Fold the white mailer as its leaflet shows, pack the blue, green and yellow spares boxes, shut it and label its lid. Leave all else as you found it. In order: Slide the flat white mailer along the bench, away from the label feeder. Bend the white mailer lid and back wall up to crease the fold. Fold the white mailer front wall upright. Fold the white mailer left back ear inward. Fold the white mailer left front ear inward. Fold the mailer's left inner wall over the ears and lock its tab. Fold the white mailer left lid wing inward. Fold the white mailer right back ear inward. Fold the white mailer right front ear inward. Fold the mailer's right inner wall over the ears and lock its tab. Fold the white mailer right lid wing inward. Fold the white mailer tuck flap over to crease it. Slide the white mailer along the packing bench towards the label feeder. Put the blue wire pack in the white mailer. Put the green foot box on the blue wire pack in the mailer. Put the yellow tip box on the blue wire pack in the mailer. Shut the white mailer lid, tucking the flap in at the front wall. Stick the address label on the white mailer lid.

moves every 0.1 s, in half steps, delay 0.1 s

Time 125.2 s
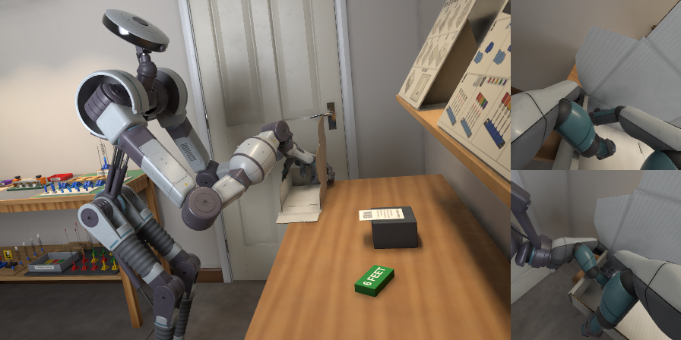C513 R534613668482593532598517505100t519497653i529617655m506618655e448600568 L552612660489543410402479502083t535491653i530388654m506387654e432617756

hold
R504508505502496508500t502504501i503502500
R500512504504496516500
R497514505508498523500e512494507
R496514507507498525500t502504500i503501499
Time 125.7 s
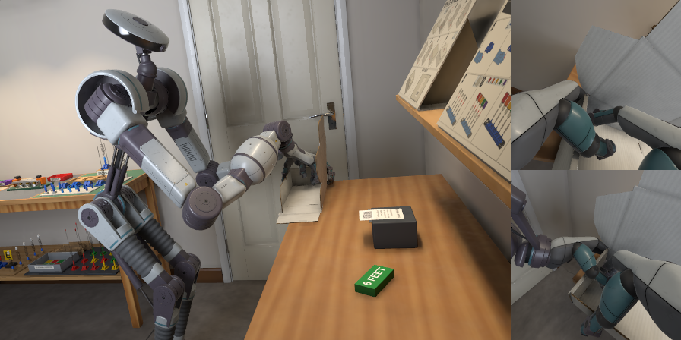C513 R533613668476591534597523505099t521498654i529619655m506618654e449600569 L552612660489543410402479501083t535491653i530388654m506387654e431617756

R497516505505496519500 L493534492485504494500
Rt501502500i503499500m499498501 L497520494491504499500
Rt500499500i503498500m499497501 L500506496495502504500
Rt499499500m499497502 L505494499499502506500
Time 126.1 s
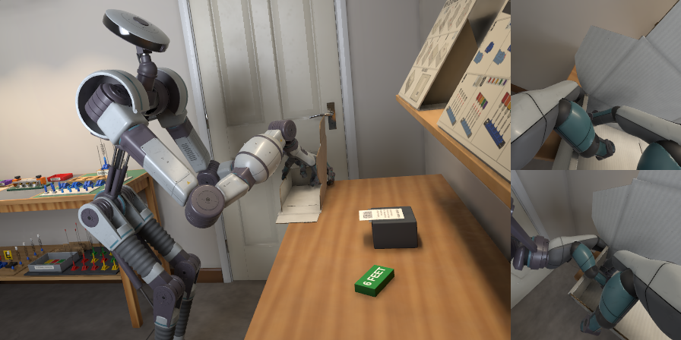C513 R533613668470589536595530505098t523501653i530620654m507619653e450599569 L552612660488545411403475501083t530491653i530388654m506387654e434617757

Ri503498501m498498502 L506490501497502505500
Rt498500500m498498502 L504492500497502501500
Rm498499502
Rt498501500
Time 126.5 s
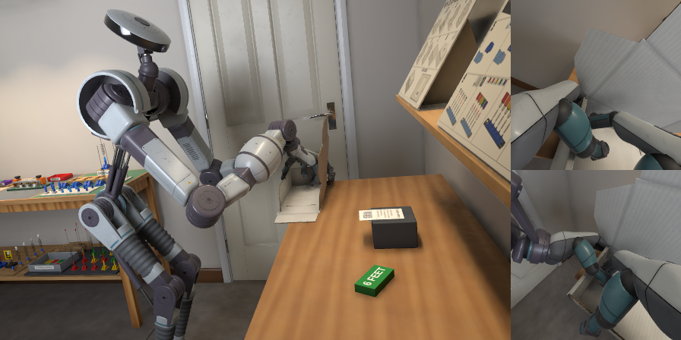C513 R533613668471589536595529506099t523498653i530617655m507617654e450599569 L552610660486544411405470501079t522488653i529389655m506388654e435616757

Rt497502500m497500502
R494518503t497500500i503502500m497502502
R491518504t497499501i503504500m497504502 L498500499503502499500
R489516503t498498501i503505500m497505502 L496500500504502500500
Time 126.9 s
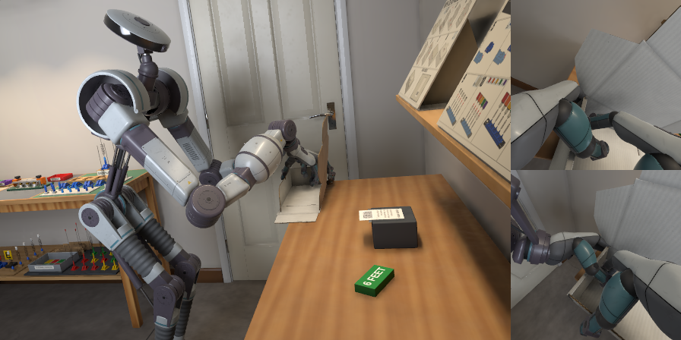C513 R533613668471589536595529506100t521497653i530617655m507617654e450599569 L552610660486542410405470501079t522488653i529389655m506388654e435616756

Rm496505501 L493500500506502501500
Ri503504500m496505501 L494502499
Rt500499500i502503499m498502500 L494502499504502500500
R495520501502498508500t501504501i501499500m499499500 L497502498t499508500i500499500
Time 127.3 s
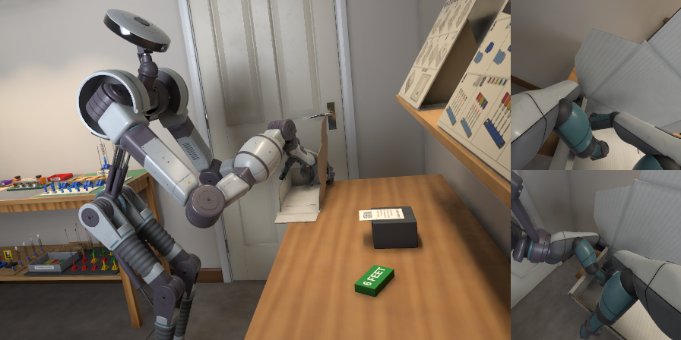C513 R533612668470589535595530506105t520494654i530619655m507619655e450599569 L552610660485543411405469501080t522488653i530389654m506387654e435616757

Rt501509502i500495501m499497500 Lt499512500i500496500m499498500
Rt501514502i500493501m499496500 Lt500511500i500494500
Rt500512502i500495501 Lm499497500
Rt500509501m499497501
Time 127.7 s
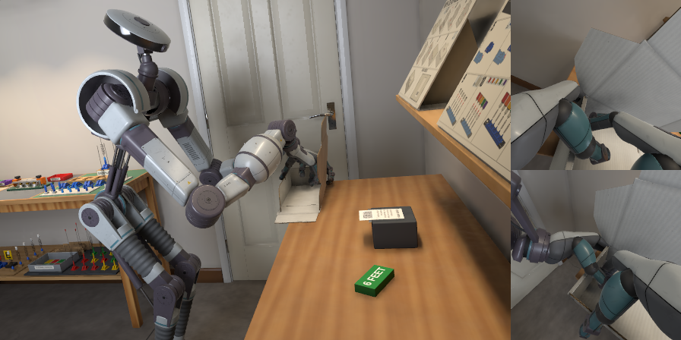C513 R532613669470588536595530506098t522497654i529614656m507618654e450599569 L551610660484543411405468502095t521499653i530383654m506384654e435616757

Rt500503500i500502499m499499501
R502502501500500500500t500502500i500503499 L502502501500500500500i501501501m500501500
Rm499500501 Li501502501
R500502500t500505501i500499500m499498501
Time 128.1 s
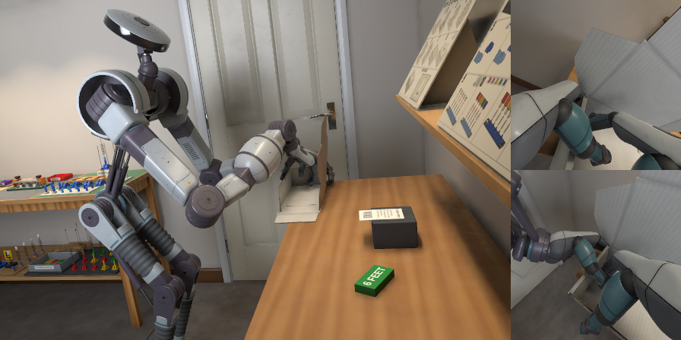C513 R532613669470589535595529506097t522498654i529615655m506617654e450600569 L552610661484542411405468502097t522500653i530381655m505384654e435616757

Li500503500
Rt500504500 Li500503500
Rt500502500i501501500 Li500503500
R498508499t499500500i501502500 L498502496504500500500
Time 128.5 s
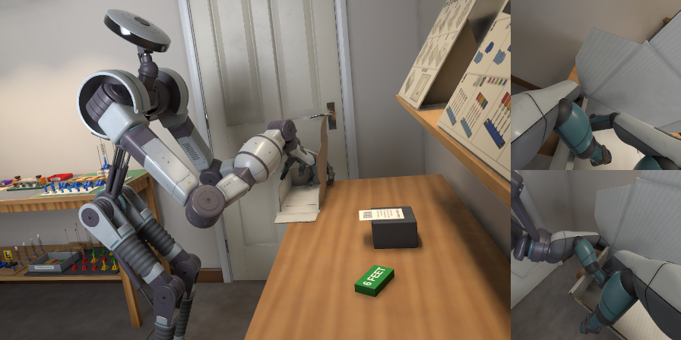C513 R532613669470588536595530506094t522500654i529614655m506615655e450599569 L552610661484542411405468502096t522500653i530384655m505384654e435616757

R498512499500498504500t499498500i500503500m500501500 L496500495
R497514501 L496500495504498500500i499502500
Rt500499499i500503499
hold
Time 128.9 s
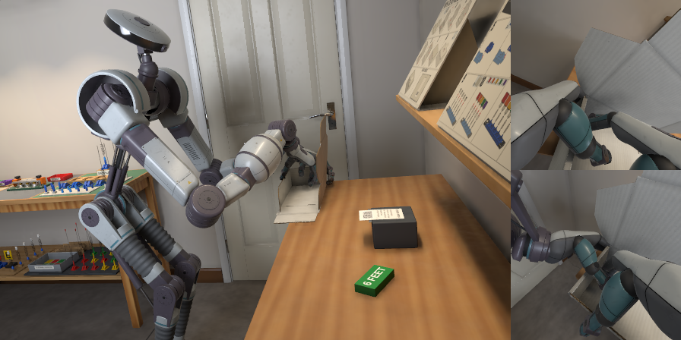C513 R532613669470589535595530506098t522496654i529615655m506614654e450599569 L551610660485543411405468501096t522500653i529384654m505384654e436616757

Rm499503501
Rt499500500i501502500 Lm501500500
hold
Li501501501
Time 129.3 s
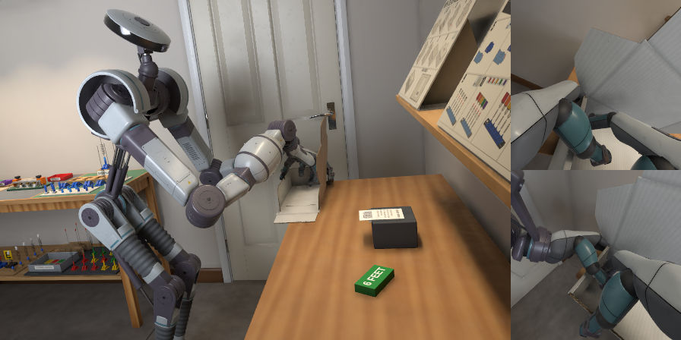C513 R532613669470589535595530506099t522495653i529617655m506614654e450599569 L551610660485543411405468501096t522500653i529385654m506384654e436616757

R499514502
R501514503
R501516503 L498502496502502497500
R501516503 L498506496501502494500m499500500
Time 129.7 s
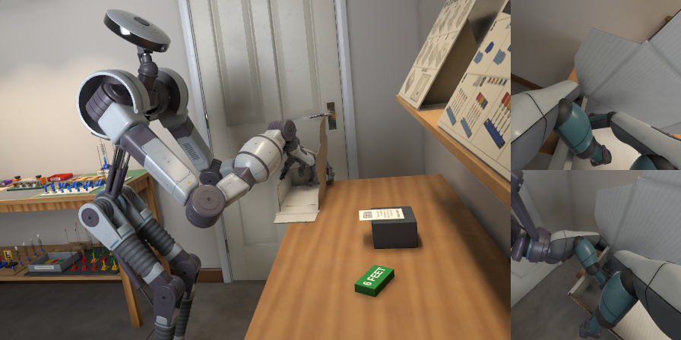C513 R533613669470589535595530506099t522494653i529616655m506613654e450599569 L551610660485543411405468501096t522500653i530383655m506384654e435616757

L499510497502500489500
L500512496501500487500
L500514496501500487500i500503500
L500516496498500487500
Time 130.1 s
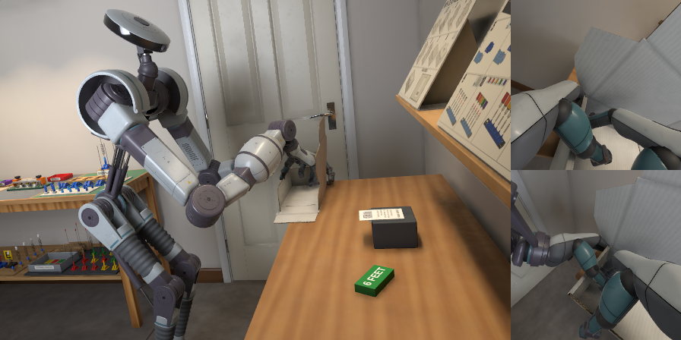C513 R533613669470589535595530506100t522494653i529616655m506612654e450599569 L552611660488544411403475501096t524501653i530384655m505384654e433617757

L500518496498500487500t497499500
L500518496497502489500
L500518496498502492500t493498500
R501516503 L500518496t492497499i501500500
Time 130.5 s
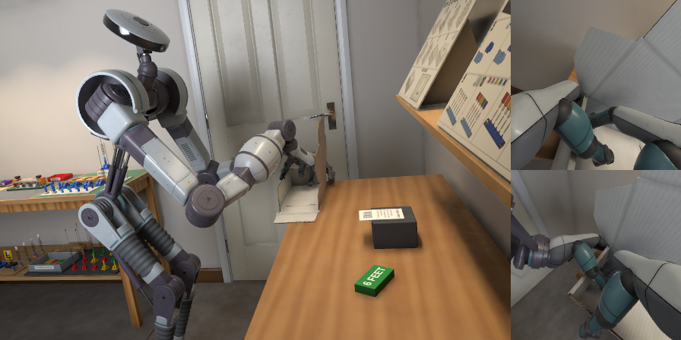C513 R533613669470589535595530506100t522494653i529616655m506613654e450599570 L552611660489544411402478501097t526502653i529385655m505384654e432617757

Lt491497499
Lt491497500
Lt490497500
Li501500500
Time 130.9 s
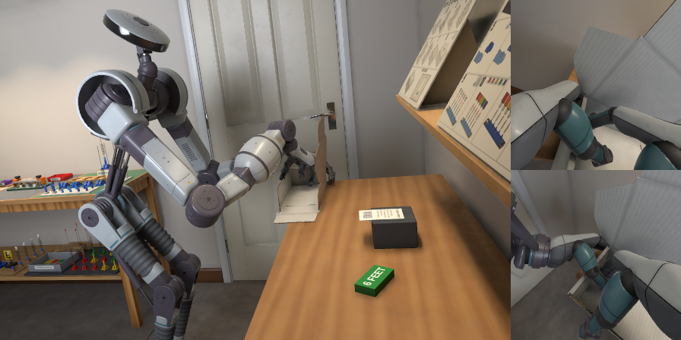C513 R533613669470589535595529506100t522494653i529616655m506613654e450599570 L552612660489545411402478500096t524501653i530385655m505384654e432617757

Lt490497500i501499501
Rt500501501 Lt491497500
R498502496t500502501 Lt491497500
R493484484t500503500
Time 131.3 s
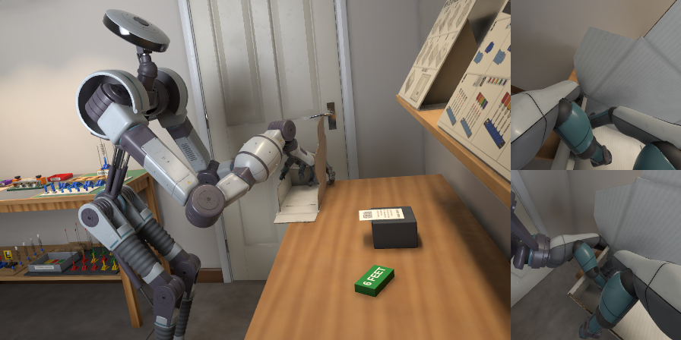C513 R532613669470589535595530506102t522493653i529617655m506614654e450599569 L552612660490545411403478500097t522501653i530383655m505384654e432617757

R489480459t499501500i501502499m499499500 Lt492496500i500502500
R485484431t499503501i500499500m500500499 Lt492495500
R480496410500498500500t499502500i500500499m500502500 Li500501499
R476498403498494496500i500499500
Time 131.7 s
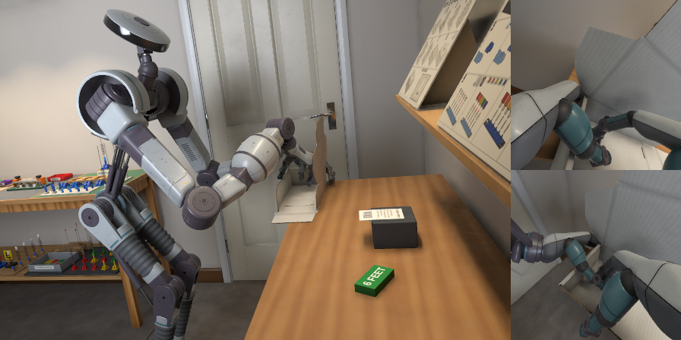C513 R529610657469588535595531507099t521497654i530617655m506616654e446599560 L552612660490545411402478500096t520501653i530385655m505384654e432617757

R475500412491488492500 Lt494495500
R475502428485480487500e468478428
R475506439482474483500e472474433
R475506444482472483500i500501500
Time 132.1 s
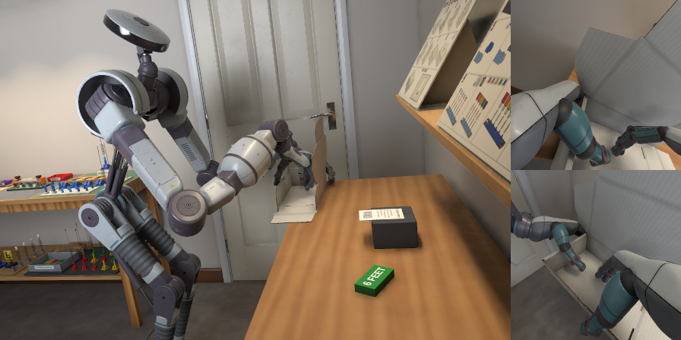C513 R524610640474594524596522516099t521498653i530617654m506618655e438595546 L552612660490545411402479500095t520500653i530385654m505384654e432617757

R477506445482474483500 Lt495496500i500499500
R477506448483474481500
R479512456486478485500
R485518466490484490500 Lt495497500
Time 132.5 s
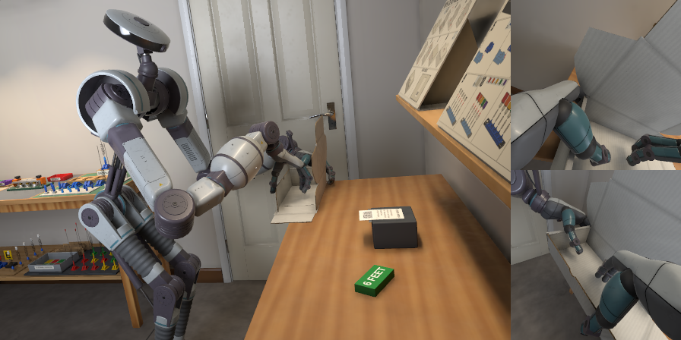C513 R519611629484598509594513531099t521498653i530618654m506618655e431591535 L552612660490545411402479500094t521499653i530384654m505384654e432617757

R495530481494492494500
R501538491497496498500
R503542499 Lt495498500
R504542500
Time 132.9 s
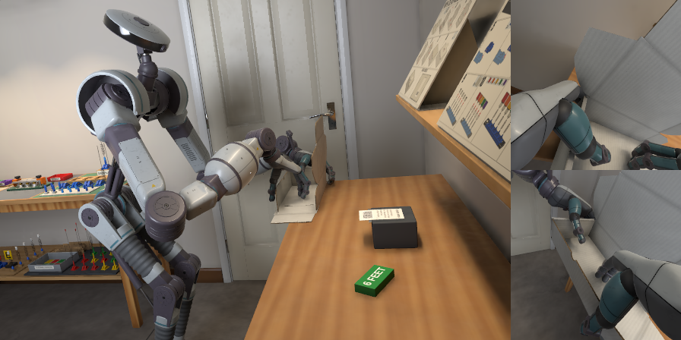C513 R518616626487599505593511535099t521498653i530618654m506617654e427591532 L552612660490545411402479500095t521499653i530384654m505384654e432617757

R503540499 Li500500501
Rm500504502
Rt500501500 Lt495499500
Rm499506503
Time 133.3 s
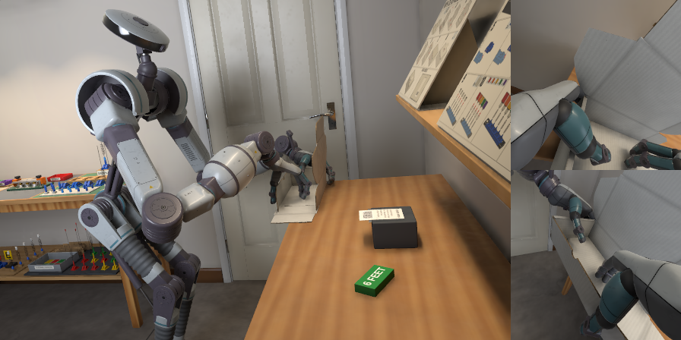C513 R519618627491599505593506535098t521498653i530618654m506614652e425593532 L552612660489545411402478501095t522499653i529383655m505384654e432617757

Rm499507504 Lt494499499
Rm499508504 L501514498496500495500t498497500i501498500m500503500
Rm499509504 L503508502500500504500t499494500m500506500
Rm499510504 L507496511504502514500t499492500m500509500
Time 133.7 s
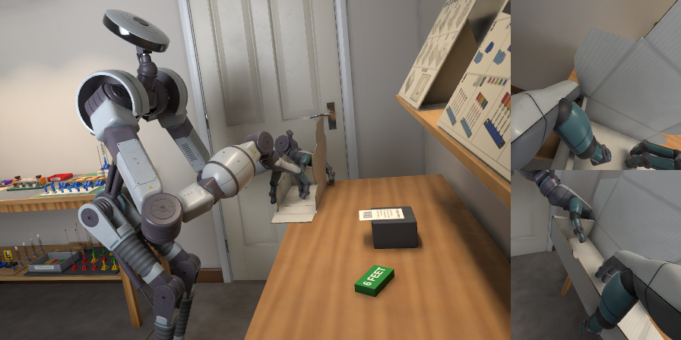C513 R519618627492600505593505535097t521498653i530618654m506614653e425593532 L551612660488546412403476500093t523497653i530381655m505387654e433617757

Rm499511504 L515482525506502522500t499490500i500499500m500511500
Rm498512503 L524470542507500527500t500494501i500504501m500502500
Rm498513503 L533462563508500526500t501485500i499513501m500506499
Rm498515503 L540464579507500520500t501476498i499520501m500509499
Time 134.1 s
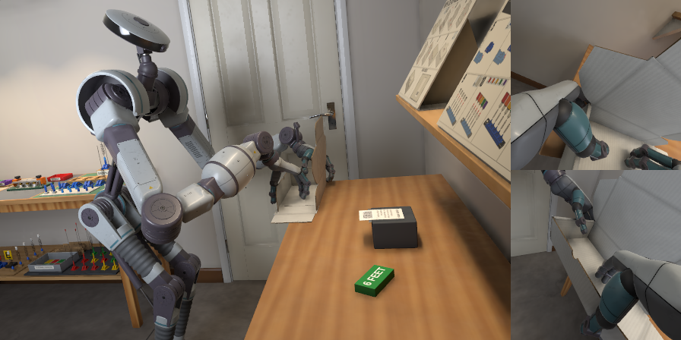C513 R519618627493600506593505535097t521498653i530618654m506613654e424593532 L555606668480547414408460499078t522486654i530386656m506389655e443611762

Rm498516502 L547470590504500509500t501478498m500510499
Rm498516502 L550478589500500500500t501479495i500517497m500515498
Rm499517502 L554476587499500495500t499517501i501499499m500500501
R501534498m499518501 L551474571498500492500i501494499m500497501
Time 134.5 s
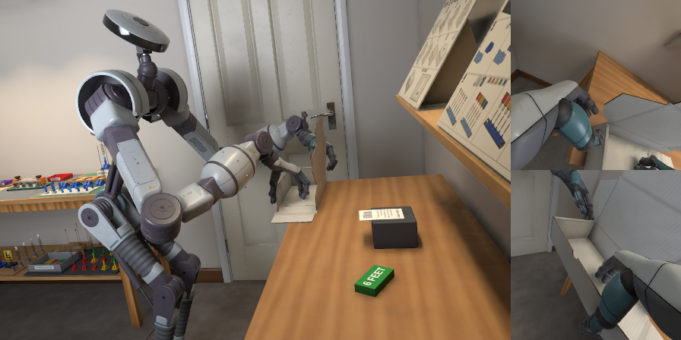C513 R519617627493600505593505535097t521498653i530618654m506614655e424593532 L563600686479547414409458499039t523465651i529406654m506404653e449604769

Rm499519501 L541476540495506485500t499522502
Rm499519501 L533484510489512480500
Rm499520501 L534486497485516475500
L540484495482516471500
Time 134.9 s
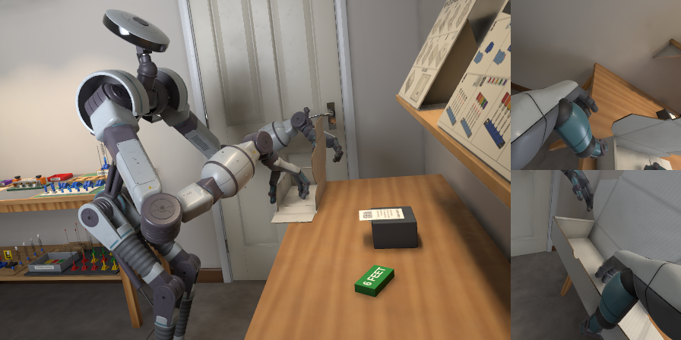C513 R518617627493600505594505535098t521498653i530618654m506615655e424593532 L570595691479544413405471509068t521486653i530397655m506398655e452603768

Rm499521500 L541480496481518468500
L540482495481518468500
Rm499522500 L540480495480518470500
Rm499522500 L540482495482518471500
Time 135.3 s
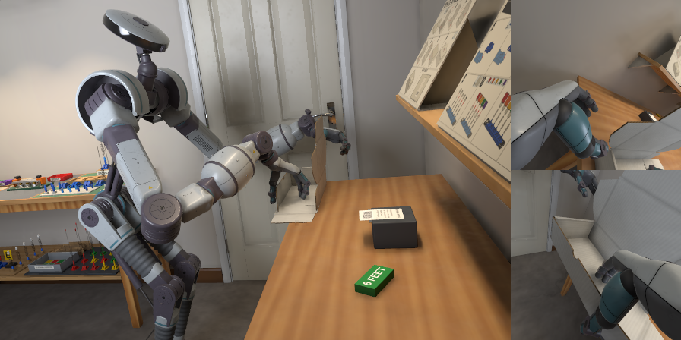C513 R518617627493600505594505535098t521498653i530618654m506615654e424593532 L577589690476537410403495523068t522486653i530397655m506398655e458604760

Rm499522500 L540482495482518471500
Rm499523500 L540482495482518471500
L541482494480518470500
Rm499524499 L537484489482516471500
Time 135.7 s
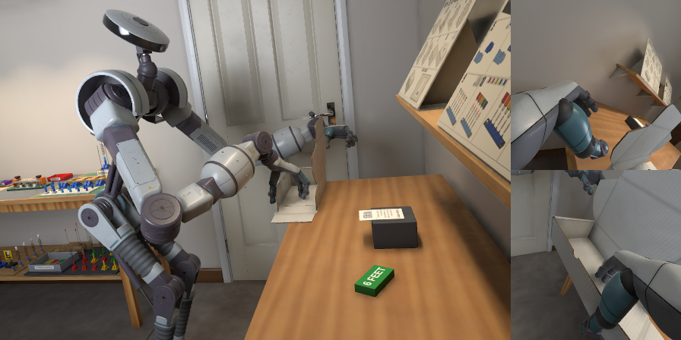C513 R518617627493600505594505535098t521498653i530618654m506616654e424593532 L584584689472531409408519535068t522486653i530397655m506398655e467603751

L527490474487514479500
Rm499525499 L511494453492514486500
L490500434497510494500
L473502436498504496500
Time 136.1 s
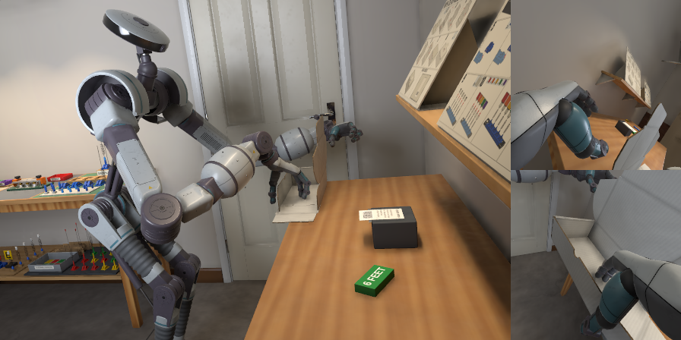C513 R518618626493600505594505535100t521498653i530618654m506619654e424593532 L585581681467528410415533541068t522486653i530397655m506398655e473602743

L455504462496500491500
L442500496494496483500
Rm499521500 L427502518493494475500
Rm499521500 L420502518493492475500
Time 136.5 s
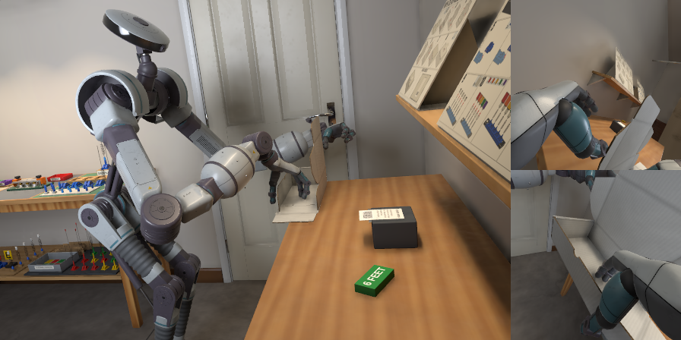C513 R518618626493600505594505535101t521498653i530618654m505621654e424593532 L573580677472529408418543538067t521485653i530397655m506398655e461610742

Rm500519500 L425504503495488481500t500501500
Rm500512500 L438502480499486490500
Rm500506501 L451494453504486498500t503504500
Rm500502502 L468484435506486494500t504505501e459524474
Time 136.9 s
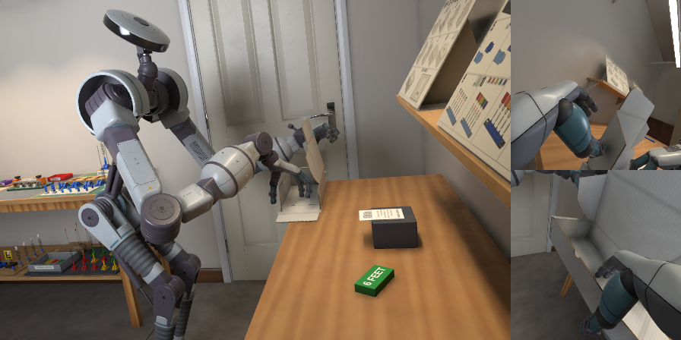C513 R519618627494600506594504535106t521498653i530618654m505632653e424593532 L560579675484531406420551531066t519484653i530397655m506398655e445619741

Rm500499502 L487480423507490483500e486516460
R501532498m500496502 L504480426507496472500t503503500
Rm500493502 L511482437507500465500t502501500
Rm500491503 L513484454504504461500t501500500
